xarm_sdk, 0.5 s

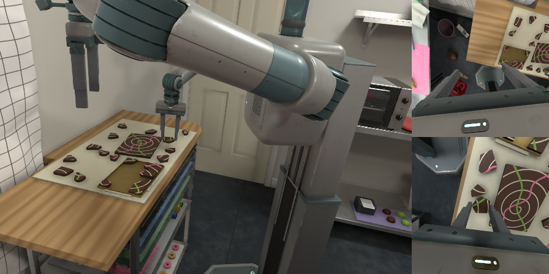R 358 -436 64, 0 0 -100, 98 -20 0, 51. L 585 104 413, 0 0 -100, 0 -100 0, 128. Base. Camera 421 842 634, -17 -90 -40, -99 14 10
right.set_servo_cartesian([358.2, -436.2, 64.4, 179.9, -0.1, 78.4])
right.set_gripper_position(339)
left.set_servo_cartesian([585.4, 104.0, 412.8, -179.9, 0.1, 0.1])
left.set_gripper_position(850)
base.move(0.0, 0.0, 0.0)

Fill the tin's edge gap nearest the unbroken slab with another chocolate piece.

right.set_servo_cartesian([430.0, -328.2, 62.8, 180.1, 0.1, 21.3])
right.set_gripper_position(307)
left.set_servo_cartesian([585.9, 104.0, 412.5, -180.0, 0.1, 0.1])
